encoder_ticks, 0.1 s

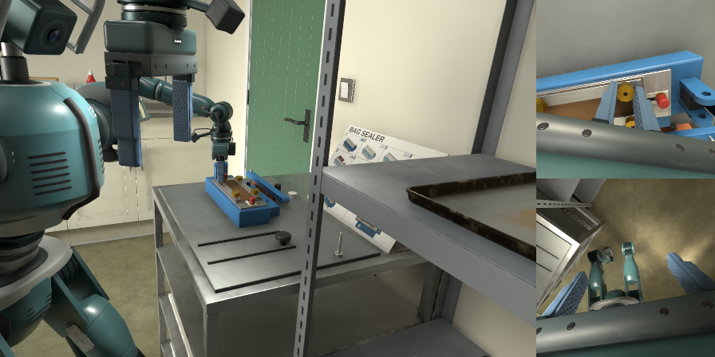R joints 152 36 -120 97 -42 96 -129, 379 -173 383, 0 0 -100, 0 -100 0, 110. L joints 64 121 -77 119 -84 75 -168, 215 537 102, 1 1 -100, -24 97 1, 22. Torso joints 361. Base. Camera 577 -549 481, -18 93 -31, 98 21 5
3776,2453,681,3157,1570,3145,581,110,2774,3425,1173,3397,1097,2900,139,22,361,0,0,2048

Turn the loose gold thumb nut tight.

3776,2453,681,3156,1570,3145,581,110,2771,3424,1176,3397,1097,2899,177,18,361,0,0,2048
